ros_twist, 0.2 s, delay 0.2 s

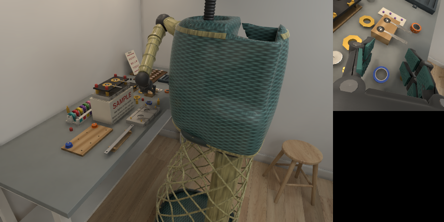R 496 -287 951, 23 -74 -63, -96 -29 -1, 62. Base. Camera -203 945 1575, 36 -79 -49, -91 -42 2

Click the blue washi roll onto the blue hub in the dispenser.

twist: {linear: {x: -0.003, y: 0.022, z: -0.017}, angular: {x: -0.16, y: -0.04, z: -0.03}}
gripper: {position: 0.062}
cmd_vel: {linear: {x: 0.000, y: 0.000}, angular: {z: 0.00}}
